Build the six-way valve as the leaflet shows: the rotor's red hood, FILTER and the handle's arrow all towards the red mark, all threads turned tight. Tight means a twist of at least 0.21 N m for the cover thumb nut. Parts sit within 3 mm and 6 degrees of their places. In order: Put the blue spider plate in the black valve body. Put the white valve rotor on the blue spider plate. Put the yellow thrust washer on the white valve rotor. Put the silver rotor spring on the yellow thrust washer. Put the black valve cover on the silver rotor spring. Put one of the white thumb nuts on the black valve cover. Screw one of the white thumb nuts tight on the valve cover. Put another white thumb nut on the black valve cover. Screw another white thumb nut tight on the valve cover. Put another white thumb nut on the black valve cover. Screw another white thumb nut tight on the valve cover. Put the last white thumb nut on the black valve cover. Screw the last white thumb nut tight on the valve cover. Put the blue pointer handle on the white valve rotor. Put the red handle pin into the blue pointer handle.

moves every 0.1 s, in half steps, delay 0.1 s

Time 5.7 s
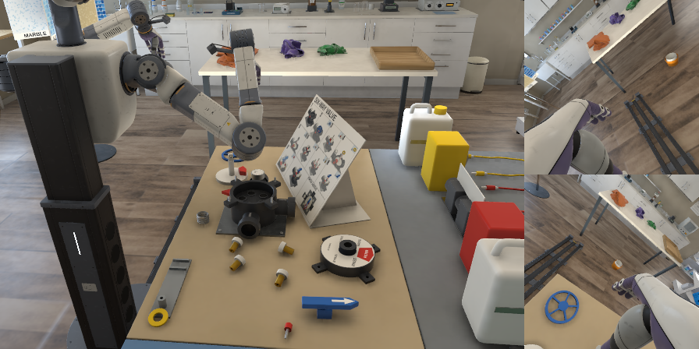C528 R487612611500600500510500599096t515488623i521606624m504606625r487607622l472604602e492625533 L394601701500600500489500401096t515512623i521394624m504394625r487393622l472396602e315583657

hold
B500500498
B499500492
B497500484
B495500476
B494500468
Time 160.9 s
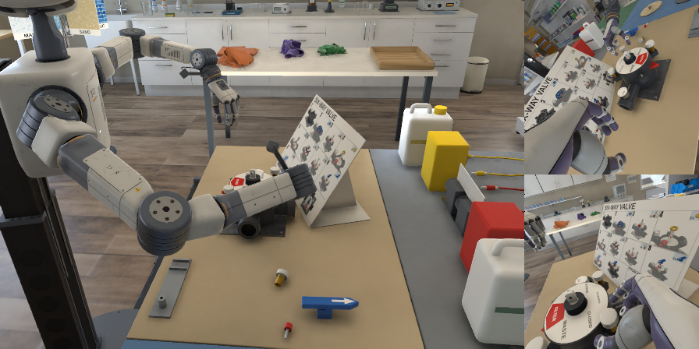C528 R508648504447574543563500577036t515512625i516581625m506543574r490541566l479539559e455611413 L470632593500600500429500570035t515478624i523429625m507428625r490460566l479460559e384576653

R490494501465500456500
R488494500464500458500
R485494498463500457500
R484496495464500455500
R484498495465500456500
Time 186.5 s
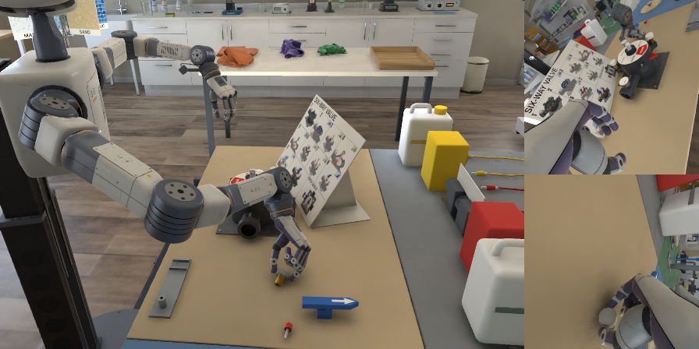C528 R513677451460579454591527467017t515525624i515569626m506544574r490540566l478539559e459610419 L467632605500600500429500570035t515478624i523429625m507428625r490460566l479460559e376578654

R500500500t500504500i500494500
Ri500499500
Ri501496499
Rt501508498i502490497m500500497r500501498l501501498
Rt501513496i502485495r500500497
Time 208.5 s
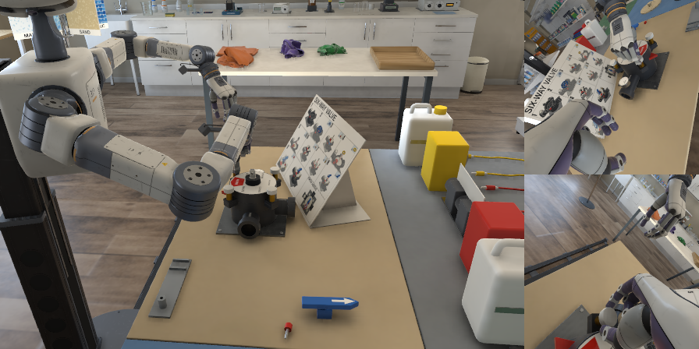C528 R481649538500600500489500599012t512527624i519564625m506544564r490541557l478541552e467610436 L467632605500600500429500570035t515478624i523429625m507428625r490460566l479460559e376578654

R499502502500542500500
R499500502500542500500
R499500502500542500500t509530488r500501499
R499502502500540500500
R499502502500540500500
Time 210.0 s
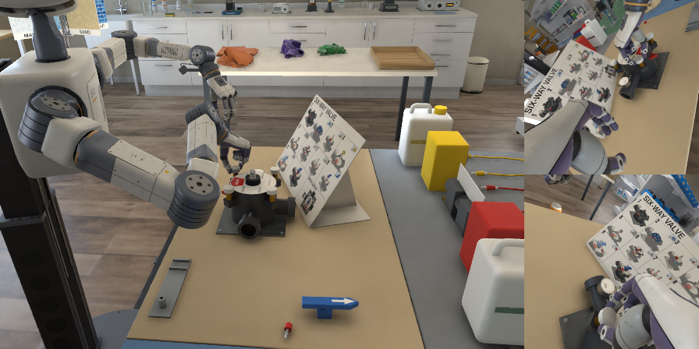C528 R481649538501600500584499554013t516527624i518564625m506545563r490543556l478542551e465617443 L467632605500600500429500570035t515478624i523429625m507428625r490460566l479460559e376578654

R497502505499542502500e504508540
R497502505499542502500
R497502505498542499500
R498502503498542499500t509531488i502472488
R498502503499540502500
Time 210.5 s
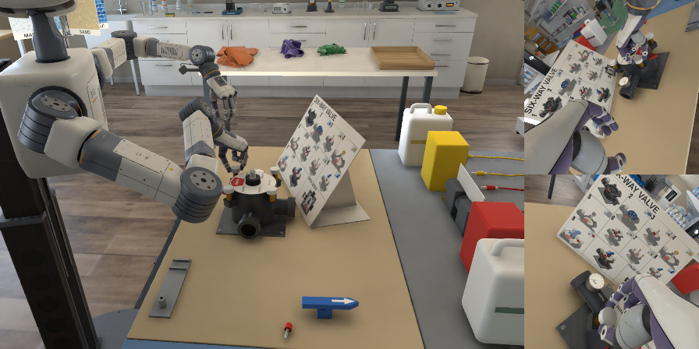C528 R481649538501600500598499519013t516527624i518565625m506545563r490543556l478542551e465620452 L467632605500600500429500570035t515478624i523429625m507428625r490460566l479460559e376578654

R500502504499540502500
R497502505499542502500e504492544
R497502505499542502500e513472540
R499502506499542502500t505530489i505472489e522454538
R499502506499542502500e529432538
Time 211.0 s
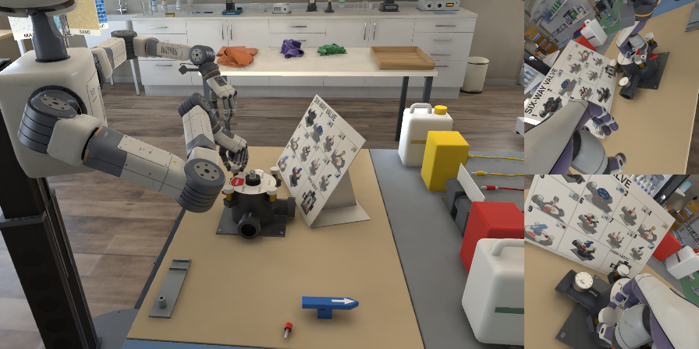C528 R481649538501600500598499482012t518528624i515565625m506545563r490543556l478542551e467617462 L467632605500600500429500570035t515478624i523429625m507428625r490460566l479460559e376578654

R499502506497542501500e531416537
R500502504497542501500e526416539
R501502503499542502500e517428538
R499502502499542502500e510440538
R499502502499530502500e504462528
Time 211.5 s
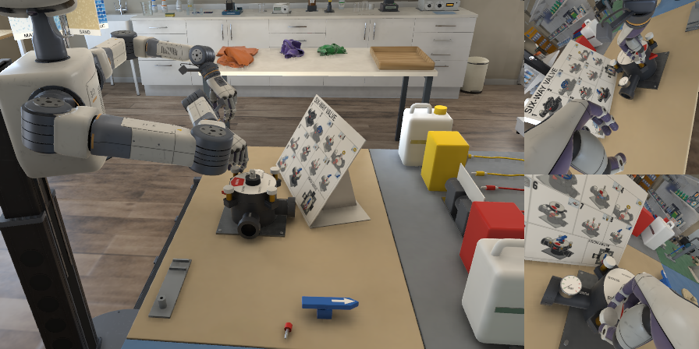C528 R481649538501600500586499449012t515528624i515565625m506545563r490543556l478542551e473598470 L467632605500600500429500570035t515478624i523429625m507428625r490460566l479460559e376578654

hold
hold
R499502502500518504500e500486516
R499502502500532504500e500472528
R499502502499526502500
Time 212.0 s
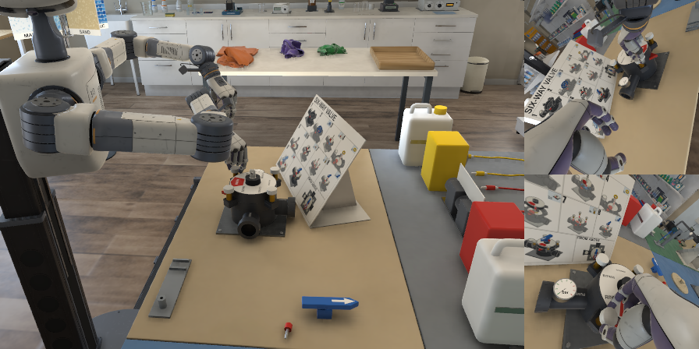C528 R481649538500600500577500436012t513528624i516565625m506545563r490543556l478542551e473593474 L467632605500600500429500570035t515478624i523429625m507428625r490460566l479460559e376578654

hold
hold
Rt511529488i504471488
hold
Rt506515495i501485495
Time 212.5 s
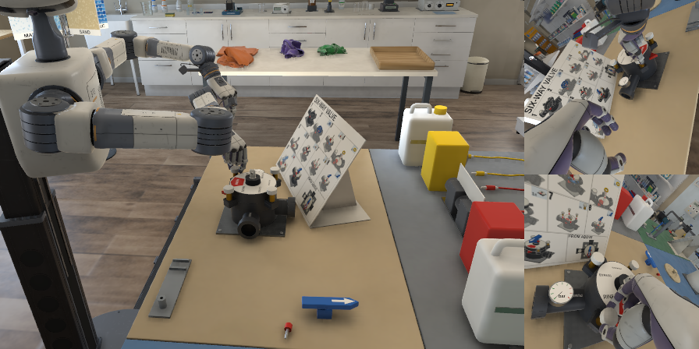C528 R481649538501600500574499432012t515528624i519565625m506545563r490543556l478542551e473592475 L467632605500600500429500570035t515478624i523429625m507428625r490460566l479460559e376578654

Rt499500500i499499500
Rt498498500i498502500
Rt499496500i498504500
Rt500492500i498507500m500499503r500499502l500499501
Rt501493500i498507499m500499506r500497503l500499504
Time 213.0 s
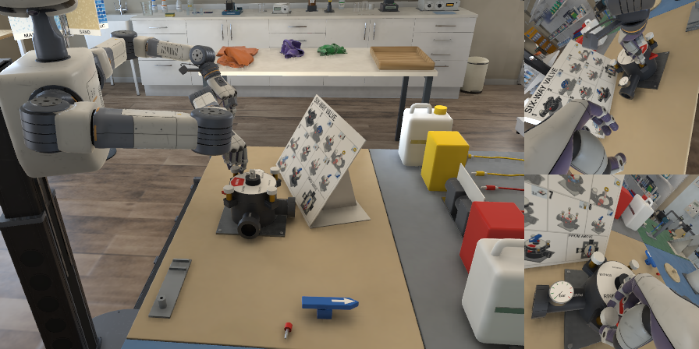C528 R481649538500600500573499432019t513524624i516570625m506544563r490542556l478541551e473592475 L467632605500600500429500570035t515478624i523429625m507428625r490460566l479460559e376578655

Rt501496501i498507500r500498506l500499503
Ri499504500m500500506r500499504l501499505
R500500500500494500500t501501500i500499500m500500506r500500503e503482499
R500500500500482500500i501497500r500500502l500500503e505468496
R500500500500462500500m500500503r500500502l500500502e507444488
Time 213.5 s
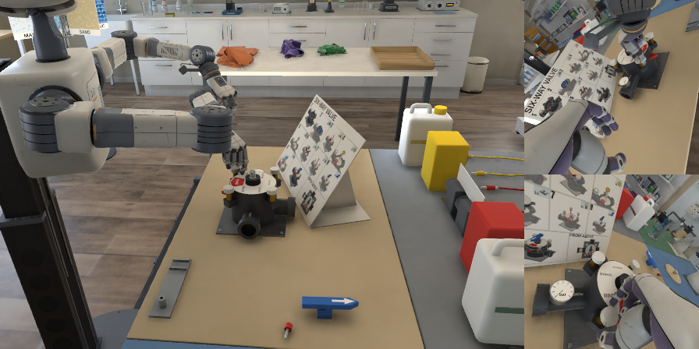C528 R481649538500600500577499436024t515520624i515575625m506543573r490540562l478540557e473589475 L467632605500600500429500570035t515478624i523429625m507428625r490460566l479460559e376578654

R500500500500444500500r500500502e508432475
R500500500500428500500r500500502
R499500497500418500500r500500502l501500501
R499500497500412500500
R501500498502410501500l500499501
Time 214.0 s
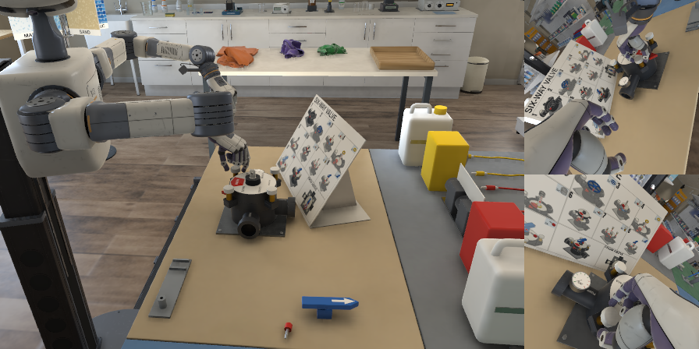C528 R481649538501600499600499494023t515521624i515573625m506543574r490540565l479540559e475578463 L467632605500600500429500570035t515478624i523429625m507428625r490460566l479460559e376578654

R500500500502416501500
R500498500500424500500
R500498500500440500500
R500500500503458499500
R500500500503476499500e496494479
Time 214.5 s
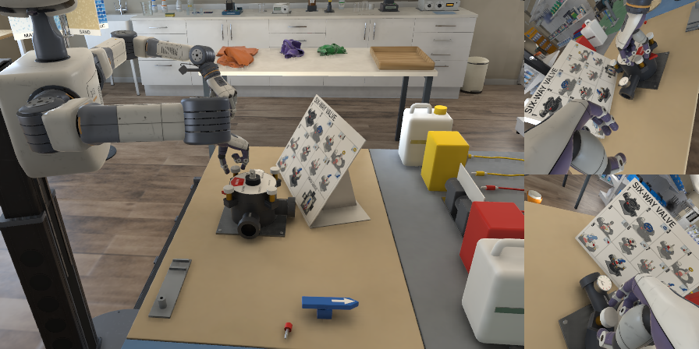C528 R481649538501600499585500552023t515521624i515573625m506543574r490540566l478539560e474576447 L467632605500600500429500570035t515478624i523429625m507428625r490460566l479460559e376578654

hold
R502498501500498500500t500504500i499496500
hold
Ri500496500
Rt500503500i500495500
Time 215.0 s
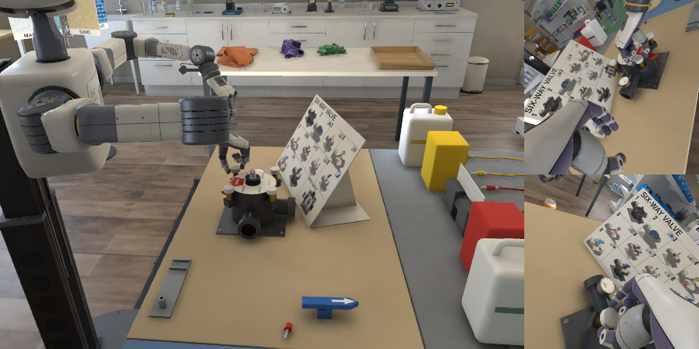C528 R481649538501600500583499556018t515524624i515570625m506543574r490540566l478539560e474575446 L467632605500600500429500570035t515478624i523429625m507428625r490460566l479460559e376578654

Rt500503500i500495500
Rt500503500i500495500
Rt500499500i500499500
Rt501511497i502488496m500500499r500500499l501501499
Rt502524492i504477491m500500497r500500497l501500497
Rt503531488i505470487
Rt503530489m500500497r500500497l501500497
Rt503530489m500500497r500500497l501500497
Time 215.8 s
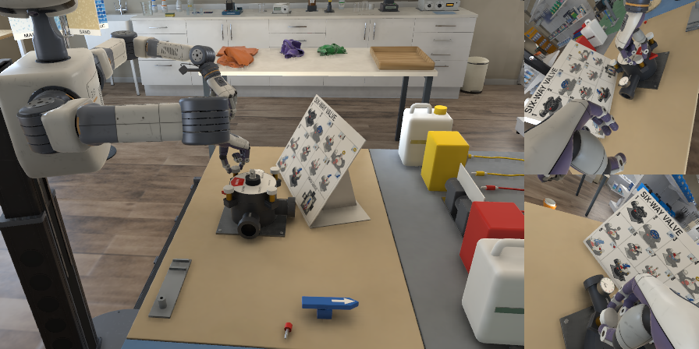C528 R481649538501600500583499556012t516527623i517565625m506543571r490540563l479539557e474575446 L467632605500600500429500570035t515478624i523429625m507428625r490460566l479460559e376578654

Rm500500497
Rm500500497r500500497l500500498
Rm500500497r500500497l500500498
R499500502500502500500
R499500502500516500500m500500497r499501498l500501498
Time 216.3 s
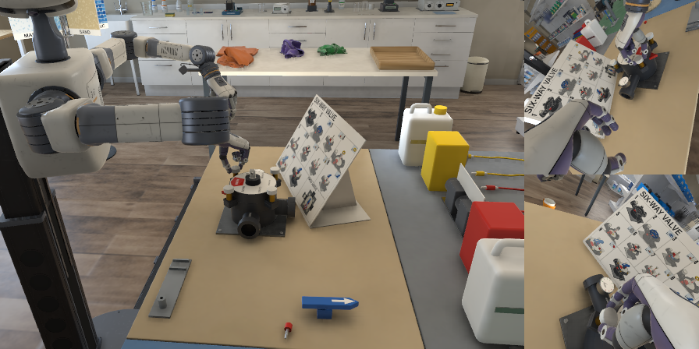C528 R481649538501600500583499555012t516528624i518565625m506544567r491540559l479539553e474575446 L467632605500600500429500570035t515478624i523429625m507428625r490460566l479460559e376578654

R499502502500530500500
R499502502500538500500
R499500502500542500500t505529489m500501498r500501499l500501499e505506535
R500500500499542502500
R500502500499542502500t510529489i502471487m500501499r500502499l500501499
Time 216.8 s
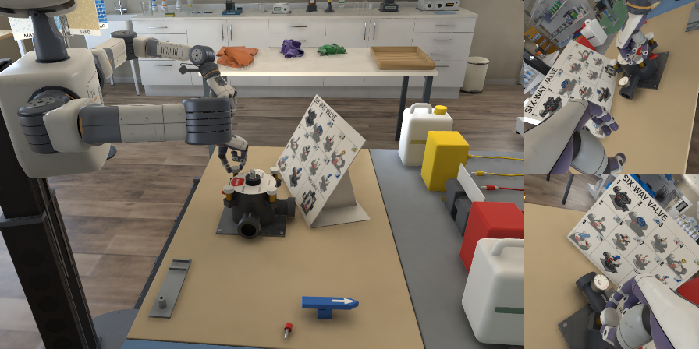C528 R481649538501600500596499529011t511528623i519565625m506544563r490541557l479541552e475577454 L467632605500600500429500570035t515478624i523429625m507428625r490460566l479460559e376578655

R501500498500542500500
R501500498500544500500t514529489e501506538
R500500496498544499500
R500500496497542501500t517530488i503472488
R499500497499532502500
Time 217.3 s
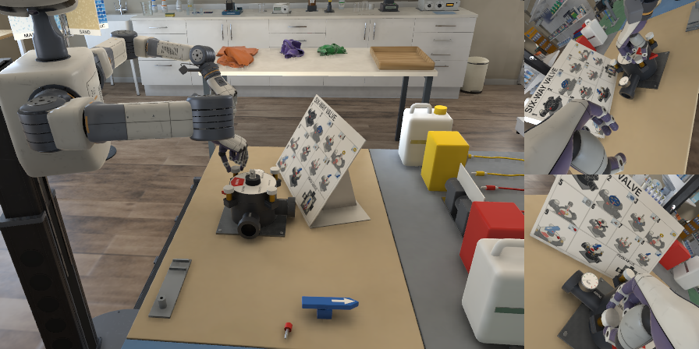C528 R481649539501600500600499493011t507528623i517564625m506545563r490542556l478541551e475580463 L467632605500600500429500570035t515478624i523429625m507428625r490460566l479460559e376577654

R498500499500488500500
hold
Rt516530488
hold
R501500498 L502500501
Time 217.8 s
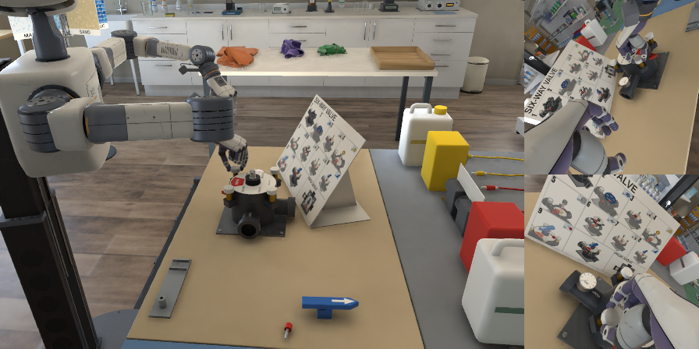C528 R481649539501600500600499496011t513528623i517564625m506545563r490542556l478541551e475580462 L467632605500600500429500570035t515478624i523429625m507428625r490460566l479460559e376577654

Rt508517495i501484495
Rt501502500i500498500
Rt500498500i500502500
Rt500496500i500504500
Rt501491500i500509500m500499502r500499502l500499501
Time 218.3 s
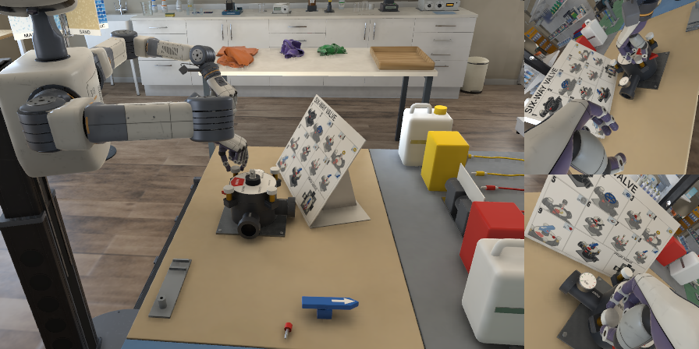C528 R481649539501600500600499495015t512526624i518567625m506545563r490542556l478541551e475580462 L467632605500600500429500570035t515478624i523429625m507428625r490460566l479460559e377577654

Rt502490500i499511500m500499506r500499504l500499503
Rt502494500i498506500m500498507
Rm500499507r500499506l501499505
R500492500t501501501m500500505
R500478500i499499500m500501504r500499505l500500503
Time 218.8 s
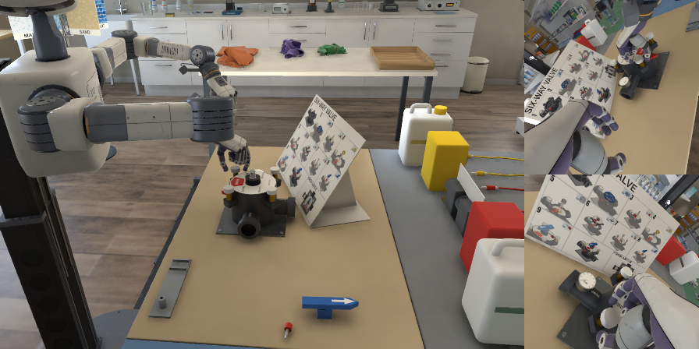C528 R481649539501600500600499495027t514517624i516576625m506543571r490541562l478540556e475580462 L467632605500600500429500570035t515478624i523429625m507428625r490460566l479460559e377577654

R500468500r500500502l500500502e499478497
R500468500r500500502l500500502e499474497
R499474502
hold
R500496500
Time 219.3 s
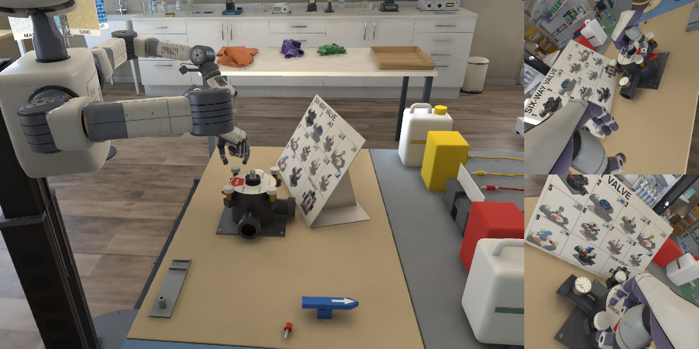C528 R481642539501600500600499495026t515518625i515575625m506544574r490540566l478539559e475575461 L467632605500600500429500570035t515478624i523429625m507428625r490460566l479460559e377578654

hold
hold
R500510500500480500500t500501500
R498520499500460500500t500506499i500495499
R498526496500448500500t500501500i500499500
R500526496502450501500t500506499i500494500r500500499e498502452
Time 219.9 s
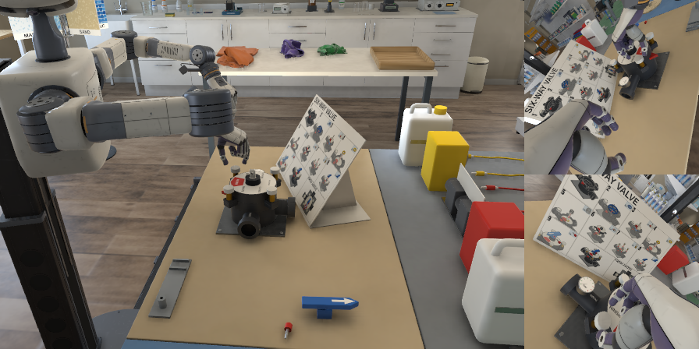C528 R481644539501600500599499513022t515521624i515573625m506544574r490540566l478540559e475576456 L467632605500600500429500570035t515478624i523429625m507428625r490460566l479460559e377578654

R499522497502466501500t500499500i500501500r499500500
R500516500t500501500r500500501
R499510502500496500500t500498500i500501500r500500501
Rt500504500i500497500
R501500498
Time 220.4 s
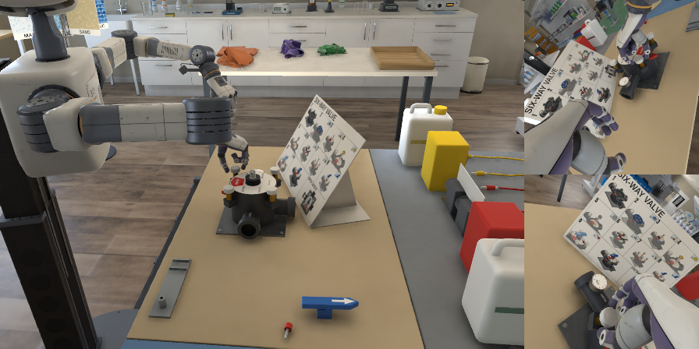C528 R481649538500600500594500533021t515522624i515573625m506544574r490540566l478540559e475577452 L467632605500600500429500570035t515478624i523429625m507428625r490460566l479460559e377577654

Ri500496500
Rt500504500i500497500
Ri500497500
Rt500499500i500496500
Rt500501500i499500500
Rt501513497i501489497m500500499r500500498l501500499
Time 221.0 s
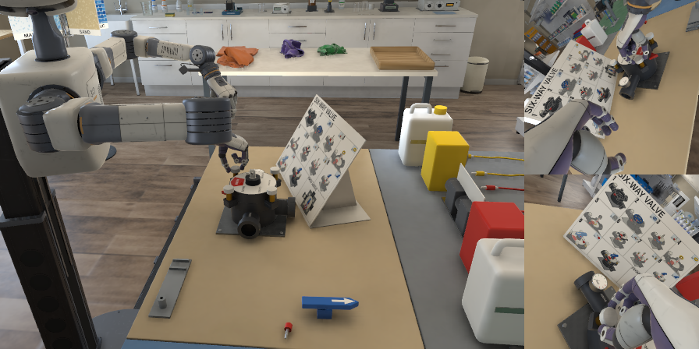C528 R481649538500600500594500533015t515526624i515568625m506544574r490540566l478540559e475577451 L467632605500600500429500570035t515478624i523429625m507428625r490460566l479460559e377577654

Rt502523493i503480493m500500497r500500497l501500497
Rt502518495i503483495
Rt501518495i503483495m500500497r500500497
Rt501519495i502482495m500500497r500500497l500500498
Rt501519494m500500497l500500498
Rm500500497r500500497l500501498
